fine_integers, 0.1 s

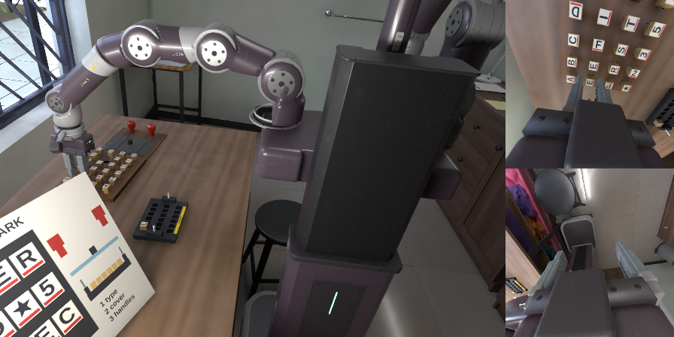R 306 -167 279, 0 0 -100, 0 -100 0, 94. L 53 725 63, 0 0 -100, -8 -100 0, 26. Base. Camera -739 223 661, 84 1 -54, 8 -99 10
30606,-16712,27920,31410,3,-7,9400,5286,72496,6314,-31381,1304,3,2634,0,0,0

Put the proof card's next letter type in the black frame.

30607,-16684,27922,31404,4,-3,9400,5246,72481,6080,-31363,1300,-8,2634,5,19,0
